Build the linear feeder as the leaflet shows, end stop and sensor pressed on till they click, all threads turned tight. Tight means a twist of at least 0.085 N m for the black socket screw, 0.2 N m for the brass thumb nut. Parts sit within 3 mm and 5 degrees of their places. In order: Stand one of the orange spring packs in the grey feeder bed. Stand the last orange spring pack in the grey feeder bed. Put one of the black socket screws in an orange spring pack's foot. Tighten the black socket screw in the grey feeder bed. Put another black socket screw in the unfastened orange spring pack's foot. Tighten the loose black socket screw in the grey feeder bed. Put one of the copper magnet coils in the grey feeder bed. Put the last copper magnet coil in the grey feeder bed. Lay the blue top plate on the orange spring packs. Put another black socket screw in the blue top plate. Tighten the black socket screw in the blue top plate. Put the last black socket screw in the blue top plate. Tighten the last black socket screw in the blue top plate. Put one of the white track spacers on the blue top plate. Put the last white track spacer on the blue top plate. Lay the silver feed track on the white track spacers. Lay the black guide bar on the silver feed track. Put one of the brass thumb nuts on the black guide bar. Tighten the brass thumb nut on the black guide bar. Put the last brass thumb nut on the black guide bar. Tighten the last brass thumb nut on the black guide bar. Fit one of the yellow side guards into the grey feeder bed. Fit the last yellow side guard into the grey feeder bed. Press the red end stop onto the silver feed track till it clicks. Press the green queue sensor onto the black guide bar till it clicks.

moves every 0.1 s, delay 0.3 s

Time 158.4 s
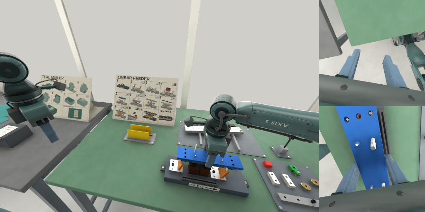C533 R544603318499600499519501598050e608546279 L414576319500600501580500440045e371545262 E511531

R501500500
R501500500
hold
hold
E491505
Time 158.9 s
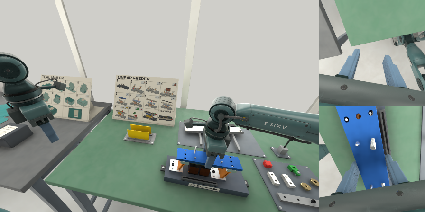C533 R544604318500600500519500598050e608546279 L414576319500600501580500440045e371545262 E511531

E468520
E439537
E420549
E423547
E447533
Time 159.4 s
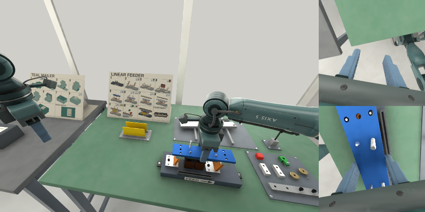C535 R537603321500600500512500599050e604545286 L407575313500600501584500446045e369544253 E507534

hold
hold
hold
hold
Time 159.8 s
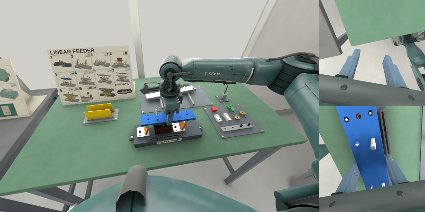C546 R507599329500600500482500598050e582541315 L386571283500600501596500473045e366540214 E490544

hold
hold
R500498500500500500500
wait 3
R500500500500500500510
R500500500500500500508
hold
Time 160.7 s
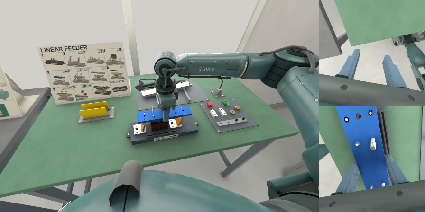C547 R505599329500600500480500598050e580540317 L385571280500600501597500475045e367540211 E489545

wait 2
R500497500
R500492500
R503481500
R507471500499501500500
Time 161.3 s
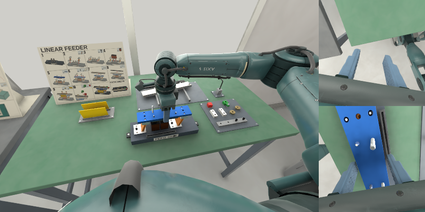C547 R505599329500600500480500598058e580541317 L385571280500600501597500475045e367540212 E489545

R520468502499503500500
R535470505500506500500
R546479506500508500500
R552488506500509500500
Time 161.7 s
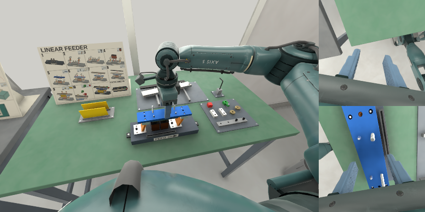C547 R506591329500600499480501598058e581537316 L385571280500600501597500475045e367540211 E489545

R554496506500509499500
R554501506500509499500
R554505506500509500500
R555509506500509500465e533503468
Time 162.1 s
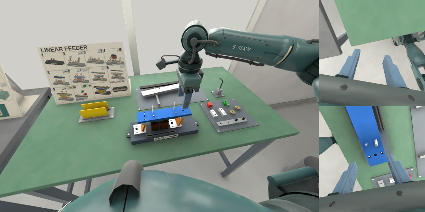C547 R525581332499600500492500600058e597534308 L385571280500600501597500475045e367540211 E489545

R554512506500509499500
R552514506500509500500
R551519506500509500500
R550522506500509499500
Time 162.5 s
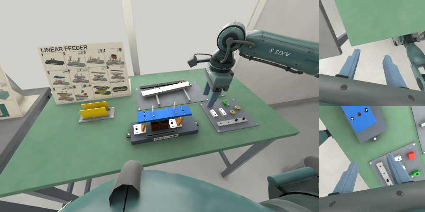C547 R550583335500600500505500600053e613536295 L385571280500600501597500475045e367540211 E489545

R549526506500508499500
R546530505500508500500
R539533504500507500500
R531534504500505499500
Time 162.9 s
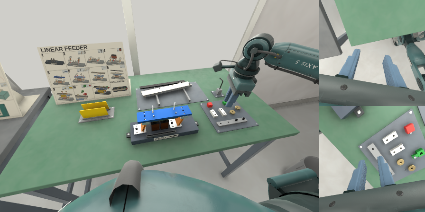C547 R572591337500600500519500598023e623540282 L385571280500600501597500475045e367540212 E489545

R521532503501503499500
R513528502501502500500
R506521500
R502513500
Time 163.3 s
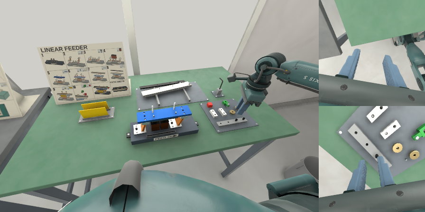C547 R590605339500600499529501596023e627543274 L385571280500600501597500475045e367540212 E489545

R500506501
R500502500
hold
hold
